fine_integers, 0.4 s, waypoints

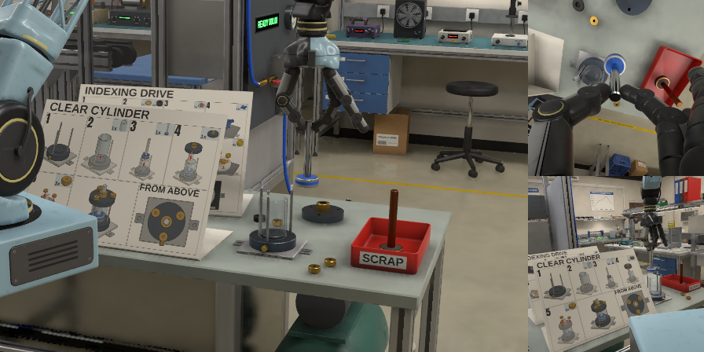R 792 -11 253, 1 -1 -100, 64 -77 1, 10, tips 0 -19 175, 30 99 175, 0 15 177, -30 108 171. Camera -582 -1121 602, 72 65 -26, 67 -74 2
79217,-1124,25286,29438,10722,104,1007,0,-1887,17479,3034,9883,17499,0,1451,17671,-3034,10752,17064

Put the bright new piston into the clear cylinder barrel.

71602,-113,31175,29506,10693,-5,0,0,-712,17035,3034,9837,17523,0,-415,16851,-3034,10848,17020
